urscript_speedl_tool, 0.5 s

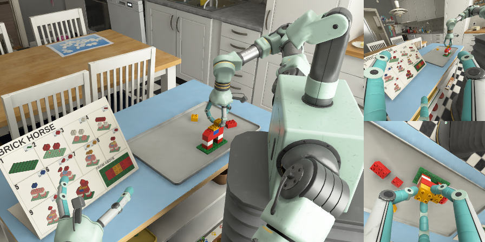R 161 743 1174, -1 100 -1, -73 -1 -69, 31, tips 0 -23 145, 22 11 146, -21 11 145. L -185 560 541, 7 14 99, 92 -38 -2, 142, tips 0 82 147, 71 -41 147, -71 -41 147. Base. Camera 1676, 1 54 84, 100 -1 0

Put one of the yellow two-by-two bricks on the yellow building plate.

speedl(in_tool([-0.001, -0.002, 0.003, 0.00, 0.00, 0.00]), a=5) # right
rq_move(226) # right
set_thumb([0.000, -0.005, 0.002]) # right
set_index([0.005, 0.004, 0.002]) # right
set_middle([-0.007, 0.004, 0.002]) # right
speedl(in_tool([0.000, 0.000, 0.001, 0.00, 0.00, 0.00]), a=5) # left
rq_move(0) # left
set_thumb([0.000, 0.000, 0.000]) # left
set_index([0.000, 0.000, 0.000]) # left
set_middle([0.000, 0.000, 0.000]) # left
set_base([0.000, 0.000, 0.000])
